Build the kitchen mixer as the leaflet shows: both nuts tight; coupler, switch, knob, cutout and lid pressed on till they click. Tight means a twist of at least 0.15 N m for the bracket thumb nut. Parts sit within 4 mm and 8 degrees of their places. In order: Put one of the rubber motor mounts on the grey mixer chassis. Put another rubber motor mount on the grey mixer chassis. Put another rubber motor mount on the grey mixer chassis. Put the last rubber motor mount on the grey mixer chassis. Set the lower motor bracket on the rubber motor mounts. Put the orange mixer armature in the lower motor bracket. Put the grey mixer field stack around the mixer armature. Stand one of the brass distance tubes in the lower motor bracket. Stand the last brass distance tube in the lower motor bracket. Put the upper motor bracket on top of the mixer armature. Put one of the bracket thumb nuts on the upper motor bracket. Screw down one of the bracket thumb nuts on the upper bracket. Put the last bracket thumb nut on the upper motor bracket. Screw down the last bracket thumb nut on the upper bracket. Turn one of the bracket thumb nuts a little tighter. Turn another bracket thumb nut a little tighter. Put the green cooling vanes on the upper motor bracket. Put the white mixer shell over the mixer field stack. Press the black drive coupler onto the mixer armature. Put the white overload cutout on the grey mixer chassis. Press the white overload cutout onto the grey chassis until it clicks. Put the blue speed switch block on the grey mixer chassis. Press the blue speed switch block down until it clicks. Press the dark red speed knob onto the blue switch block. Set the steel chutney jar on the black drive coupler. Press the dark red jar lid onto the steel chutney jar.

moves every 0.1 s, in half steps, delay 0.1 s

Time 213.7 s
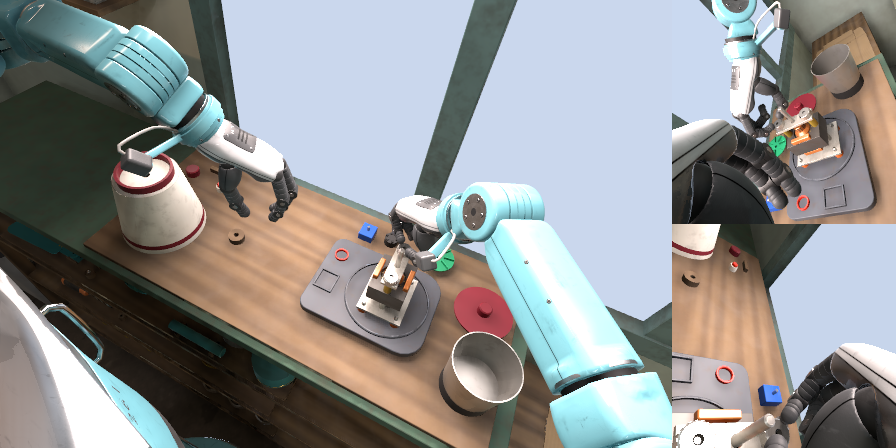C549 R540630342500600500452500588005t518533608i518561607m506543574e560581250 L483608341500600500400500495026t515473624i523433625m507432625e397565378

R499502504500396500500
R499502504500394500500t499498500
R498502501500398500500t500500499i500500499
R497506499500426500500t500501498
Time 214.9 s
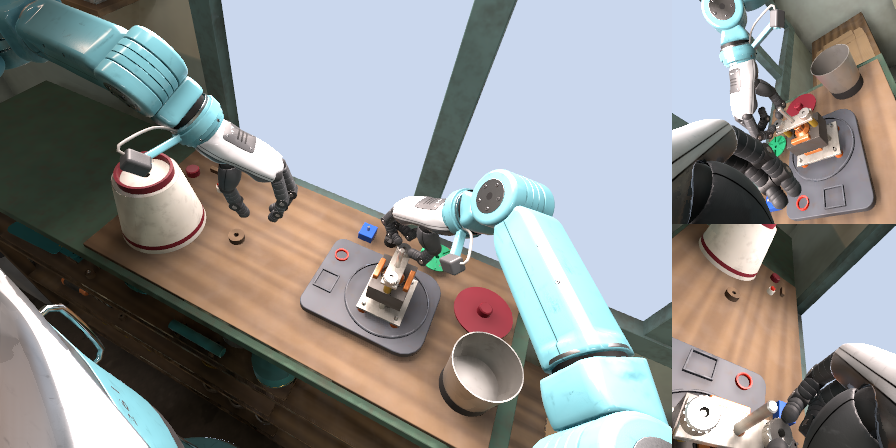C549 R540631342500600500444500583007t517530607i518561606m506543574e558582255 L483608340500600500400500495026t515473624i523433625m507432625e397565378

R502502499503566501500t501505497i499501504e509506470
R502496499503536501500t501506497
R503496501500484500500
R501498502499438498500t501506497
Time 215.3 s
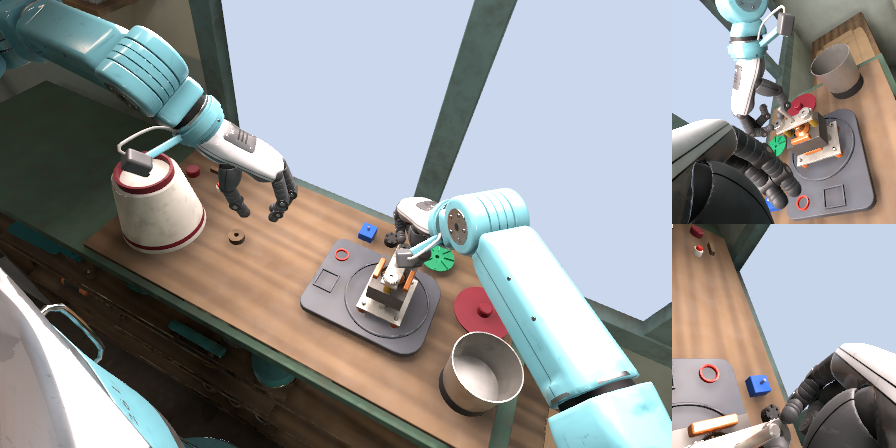C549 R540630342499600501473499596003t517535605i518561609m506543574e561582248 L483608341500600500400500495026t515473624i523433625m507432625e397565378

R501500502500412500500t500499500
R498502501500402500500t500497502
R498502501502396499500
R498502501502394499500i500499499
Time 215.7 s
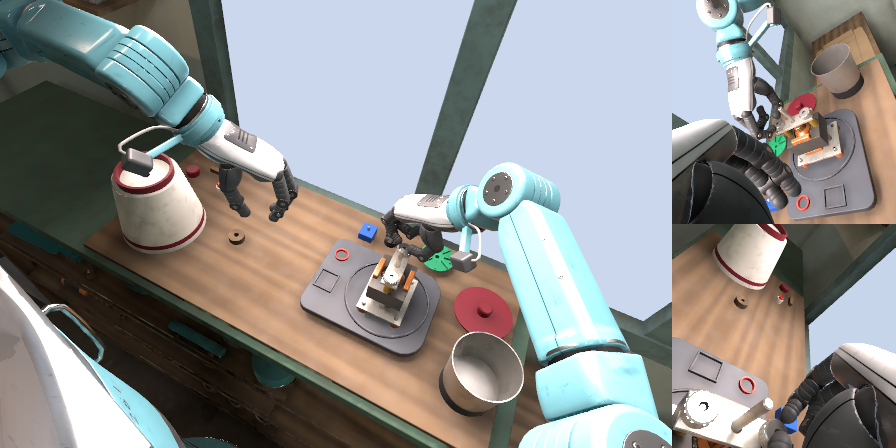C549 R540630342499600500419499558005t518534606i517563610m506543574e555584261 L483608341500600500400500495026t515473624i523433625m507432625e397565378

R499502503500398500500
R498506501499426498500i500499498
R500512500499464498500t500499500i500499498
R504514499499522496500
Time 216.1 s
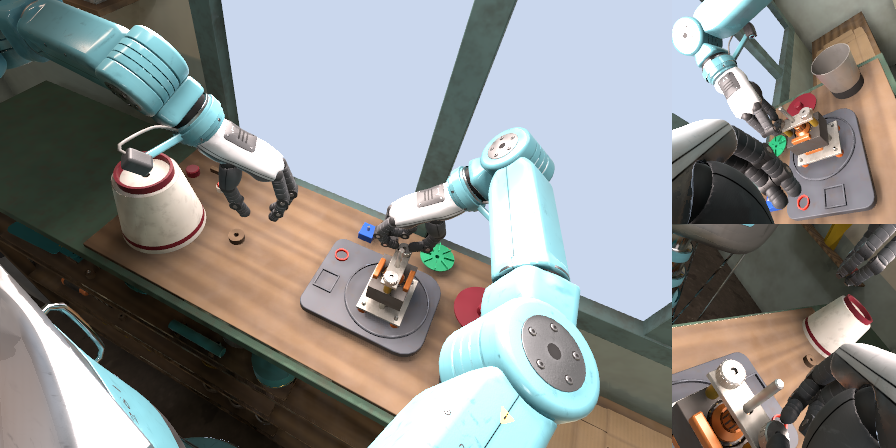C549 R540631343498600500400498509005t518533605i518562608m506543574e544581278 L483608341500600500400500495026t515473624i523433625m507432625e397565378

R504512501499568496500e558520420
R506510498499598498500t500499502e571520390
R505510496500610500500i500499500e562512389
R503508497500610500500t501498503e546504403
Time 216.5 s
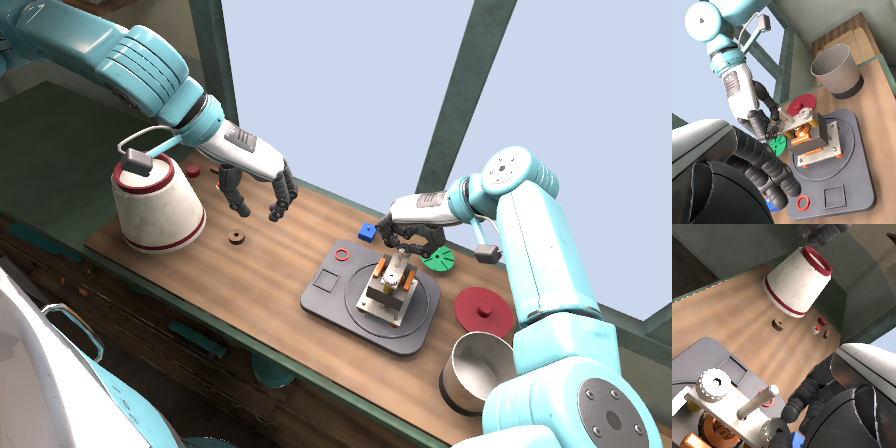C549 R540631343500600500417500556004t517534604i518562608m506543574e553583265 L483608341500600500400500495026t515473624i523433625m507432625e397565378

R503508495501600502500e532492426
R501508496503588501500t501497504
R499502496503566501500
R499494498503536501500t501496504
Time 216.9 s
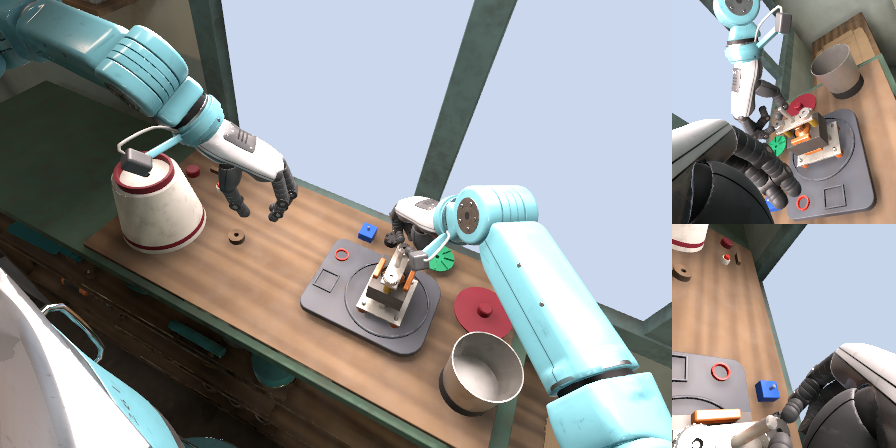C549 R541631343500600500470500595004t517534605i518562608m506543574e560581250 L483608341500600500400500495026t515473624i523433625m507432625e397565378

R499496498503484501500i500498499
R501498497502440499500
R500500500500414500500i500500499
R499500503500402500500i500501500
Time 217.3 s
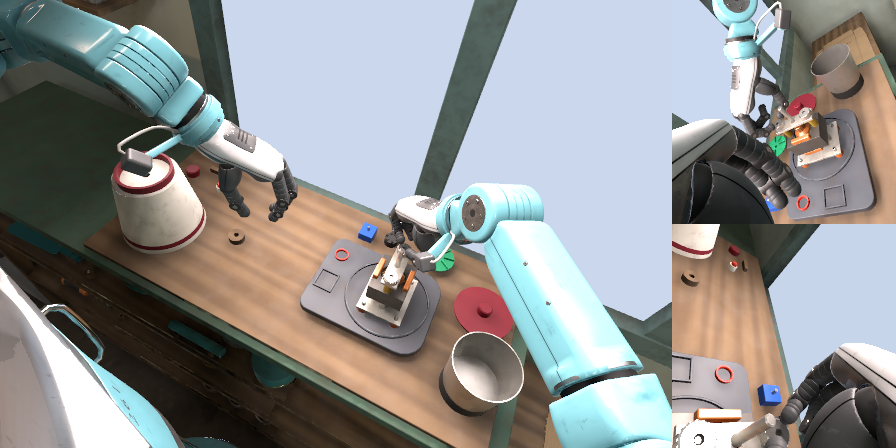C549 R541630342500600500453500588006t518531608i518561608m506543574e560581250 L483608341500600500400500495026t515473624i523433625m507432625e397565378

R497500503503394501500t500501498
R497500503503392501500t500502498
R499500503500400500500
R498498501499436498500
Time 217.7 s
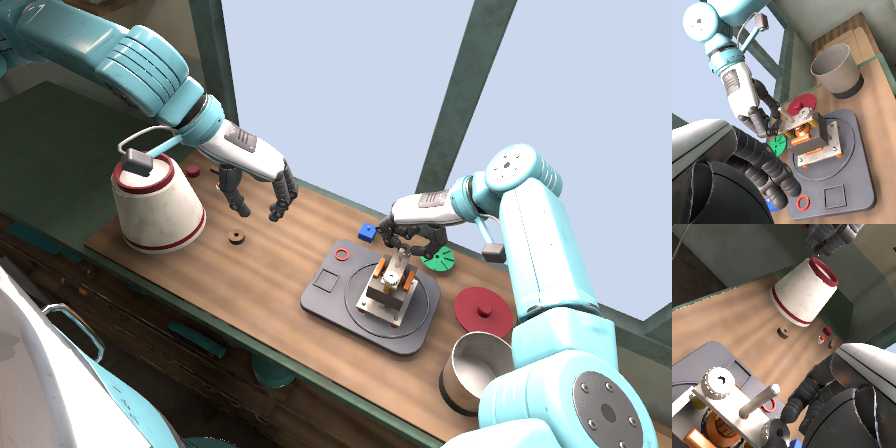C549 R540630343498600501406498533007t518531607i518562608m506543574e552583266 L483608341500600500400500495026t515473624i523433625m507432625e397565378

R498498501499474498500
hold
R502500499
hold
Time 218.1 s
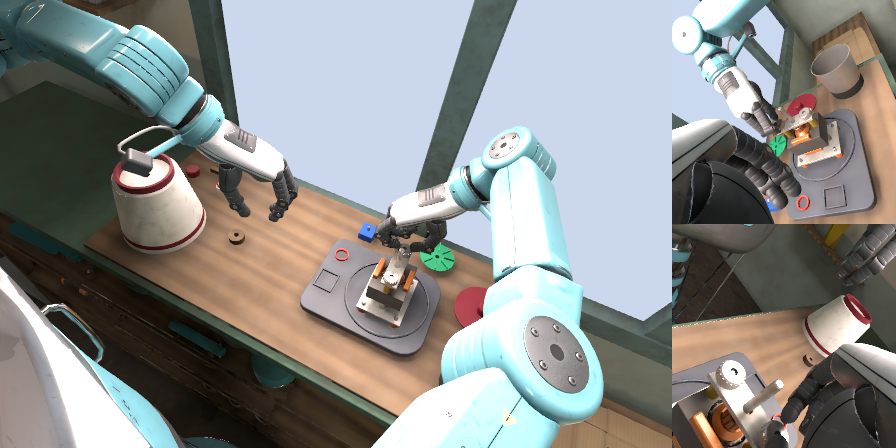C549 R540630343498600500401498514006t518532607i518562608m506543574e546581276 L483608340500600500400500495026t515473624i523433625m507432625e397565378

hold
R500508500499492498500
R500514500499490498500
R501514502499524498500e522508470
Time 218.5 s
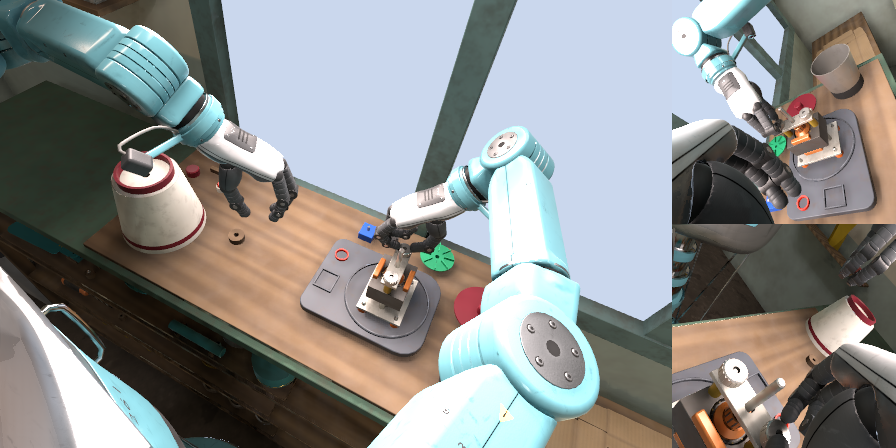C549 R540631343499600500401499511005t518532606i518562608m506543574e545581277 L483608340500600500400500495026t515473624i523433625m507432625e397565378

R502512499500568500500e560518419
R503512497500596500500i500499501e570520393
R503510497501608502500t500500501e559512392
R501510497501608502500
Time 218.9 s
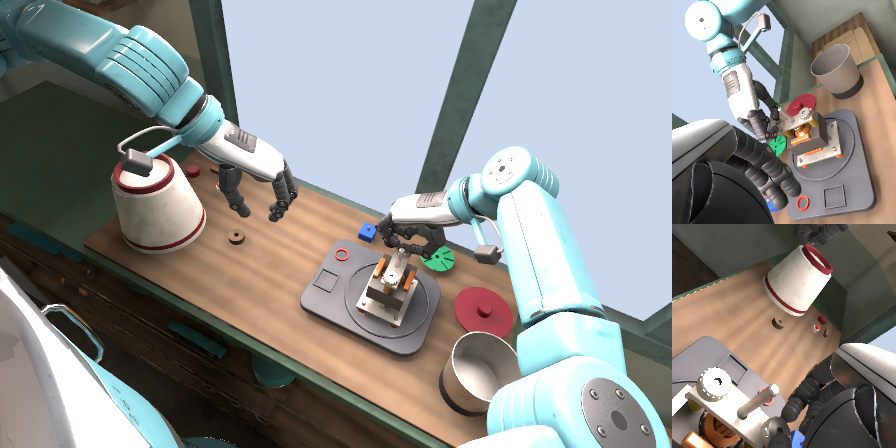C549 R540631343501600500417500556005t517533605i518563608m506543574e554582265 L483608340500600500400500495026t515473624i523433625m507432625e397565378

R501510496501600502500
R499508496503588503500t501499502i500498499
R499500498503564503500t501499503e509506470
R499494498501534502500i500497499
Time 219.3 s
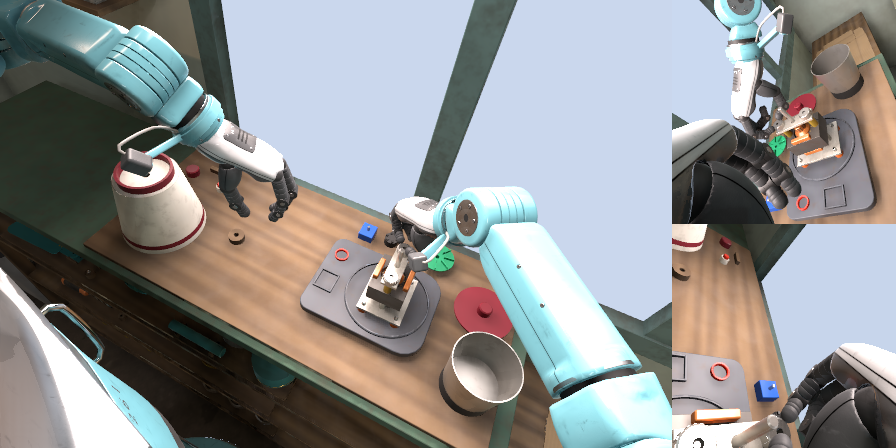C549 R541631343501600501470499595005t517533605i518562608m506543574e561581250 L483608341500600500400500495026t515473624i523433625m507432625e397565378

R499496498498484501500t501498503
R499498498500440500500t501498502
R499500503501414502500i499500500
R499500503500402500500i500501500
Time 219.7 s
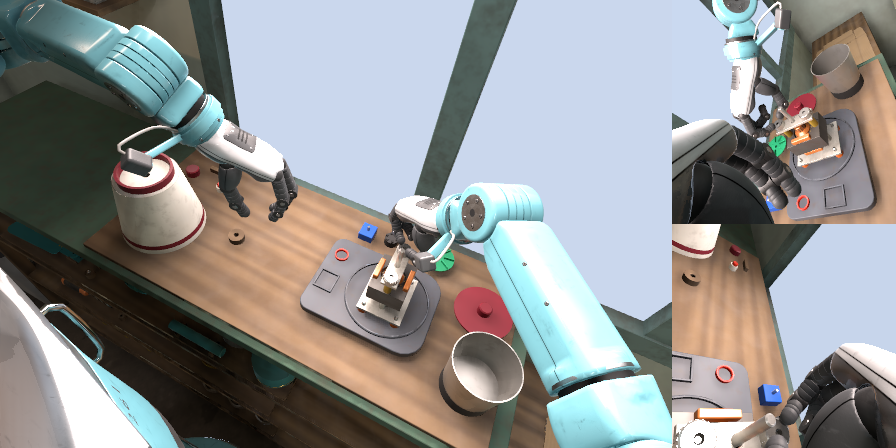C549 R540630342500600500453500588005t518532608i518560608m506543574e560582250 L483608341500600500400500495026t515473624i523433625m507432625e397565378

R497500503500396500500t500500499
R496500501500394500500t500501498i500501500
R496500501500398500500
R496506501500426500500
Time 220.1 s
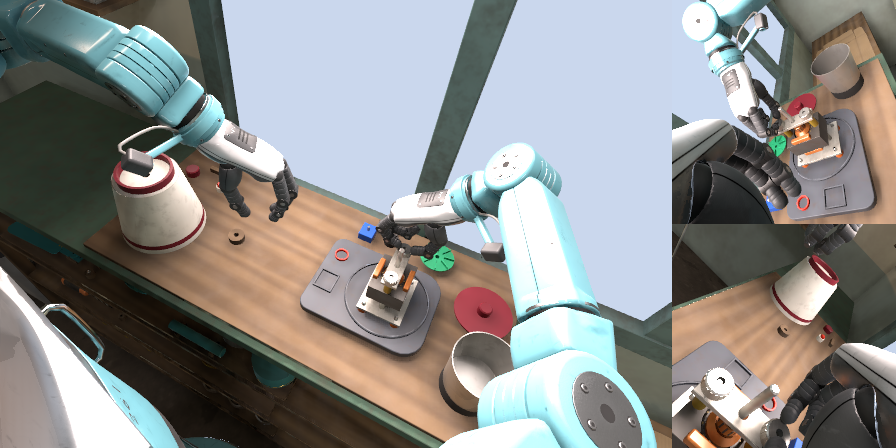C549 R540630342499600500406499533006t518531607i518561608m506543574e552583266 L483608341500600500400500495026t515473624i523433625m507432625e397565378

R496512501500464500500t499502499
R500514500499520498500t499502499
R500512500499566496500e556520422
R500512500499596498500e568520395
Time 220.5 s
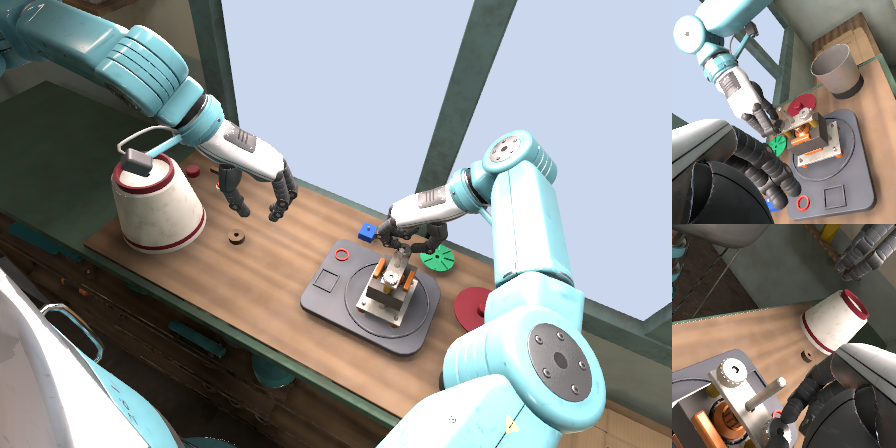C549 R540631343499600501403499523005t517532606i518561607m506543574e546582275 L483608340500600500400500495026t515473624i523433625m507432625e397565378

R500512500498610501500e559512392
R502510499500610500500t500501501i499502502
R501510497500600500500
R499508498503588501500i499503503
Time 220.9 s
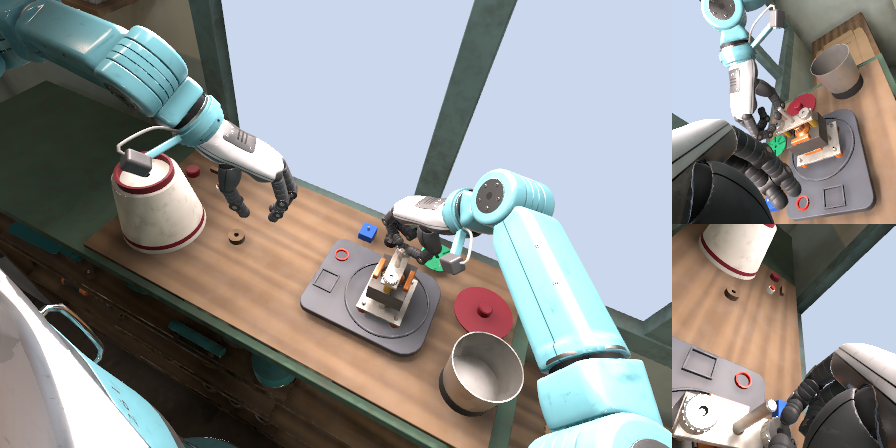C549 R540631343500600500444500583003t517533605i518560606m506543574e558583255 L483608340500600500400500495026t515473624i523433625m507432625e397565378

R499502498503564501500t501500502i499503504
R500496500503534501500i499504504
R501496502500484500500t502499501
R499500503499440498500t501499500
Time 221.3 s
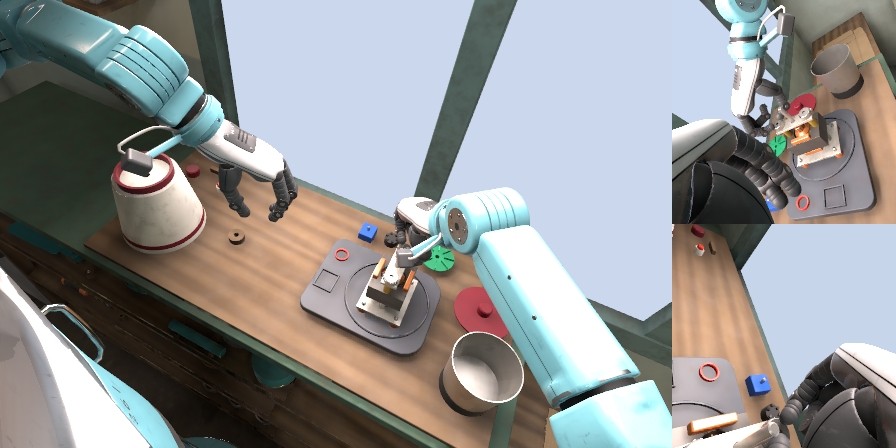C549 R540630342500600501477499597004t517534607i518561608m506543574e561581248 L483608341500600500400500495026t515473624i523433625m507432625e397565378

R499502503500414500500
R498500501500402500500i500499499
R498498501500396500500t499499500i500498498
R497500503500392500500
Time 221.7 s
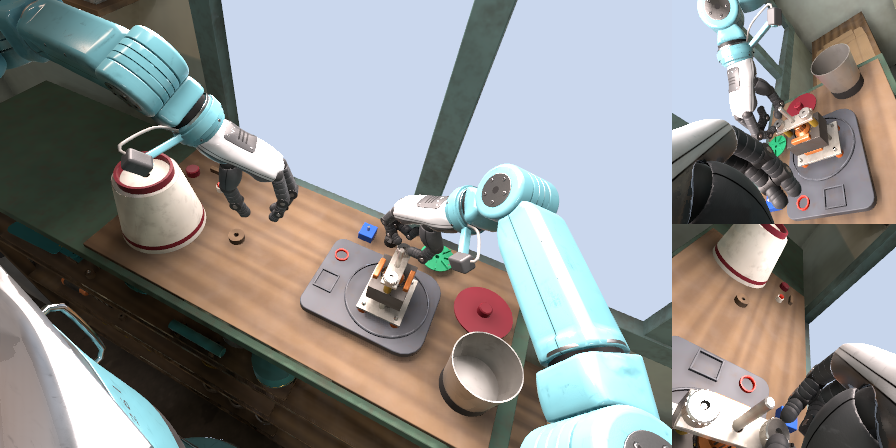C549 R540630342499600500425499566006t518533607i517563610m506543574e558583256 L483608341500600500400500495026t515473624i523433625m507432625e397565378

R499502503500398500500
R498506501500426500500i500499499
R499512498499466498500
R504514499499522496500e521504474
